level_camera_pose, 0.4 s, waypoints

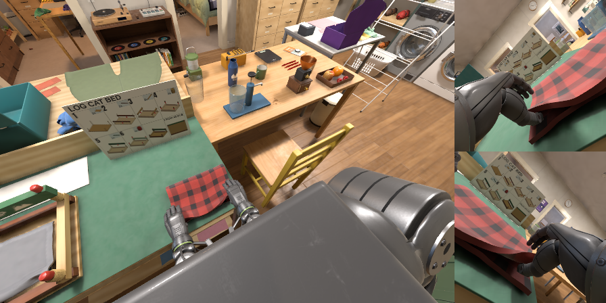R 2 653 245, -28 81 52, -38 -59 71, 40, tips 13 13 105, 18 66 105, 3 66 106, -11 66 102, -23 68 92. L -182 653 151, -27 81 52, 38 59 -71, 40, tips 12 -13 104, 18 -65 105, 3 -65 105, -10 -66 102, -24 -68 92. Base. Camera 1515, 0 83 56, 100 0 0
R500663311472581552462441571040t500500500i500500500m500500500r500500500l500500500 L454663288473581552538559429040t500500500i500500500m500500500r500500500l500500500 B500500500

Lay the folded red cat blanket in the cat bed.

R507661299473581552462441572040t500499500 L461661275473581552538559429040
